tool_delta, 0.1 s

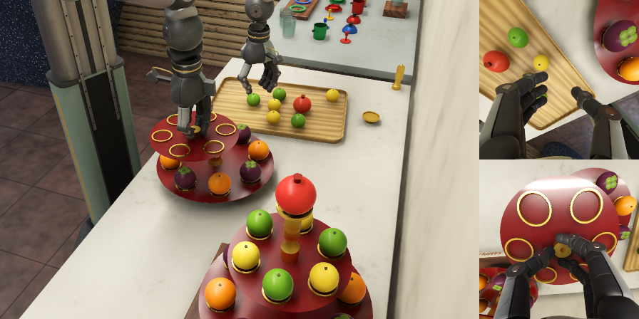R -105 565 804, 1 100 4, 31 -4 95, 23, tips 0 -15 144, 23 4 144, 0 25 148, -23 3 144. L 51 643 1130, 0 100 -1, -85 0 -52, 38, tips 0 29 145, 23 -26 147, 0 -27 147, -23 -27 146. Base. Camera 1585, 0 63 78, 100 0 0

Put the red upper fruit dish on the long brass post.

R498554496499501492486t500511496i500500500m500482495r500500500 L499500500500500500501t500500500i500500500m500500500r500500500 B500500500
